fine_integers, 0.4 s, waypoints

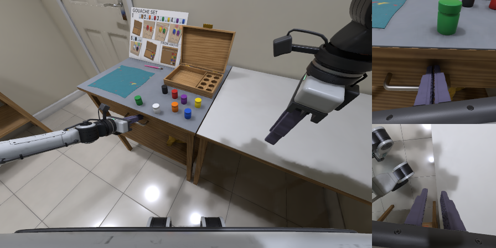R 339 -231 898, 0 0 -100, 76 -64 0, 29. L 609 247 675, 77 -39 -51, -36 -92 16, 4. Base. Head 0 50. Camera 147 0 1169, 64 0 -77, 0 -100 0
33935,-23108,89779,28455,13238,3,2877,60890,24738,67489,24553,-3548,13421,375,0,0,0,2,8730

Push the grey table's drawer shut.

33966,-23123,89754,28461,13240,-3,2877,62106,24295,67782,24534,-3511,13550,694,-12,6,7,9,8730
